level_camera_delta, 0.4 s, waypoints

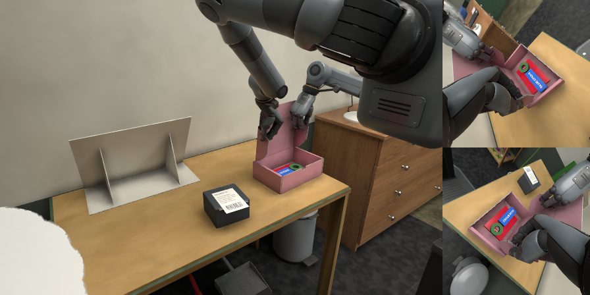R 320 396 1058, 12 94 32, -77 29 -57, 0, tips 17 36 124, 24 53 124, 6 51 124, -14 43 57. L 151 392 941, -35 94 1, -80 -29 -53, 0, tips 17 -35 124, 24 -51 124, 6 -52 123, -14 -42 56. Base. Camera 592, -1 41 91, 100 3 0

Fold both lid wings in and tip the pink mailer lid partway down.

R497511476514534515500t501510496i500497499m500498498r500500500 L522510492519466508500t501489497i500502499m500502499r500500500 B500500500
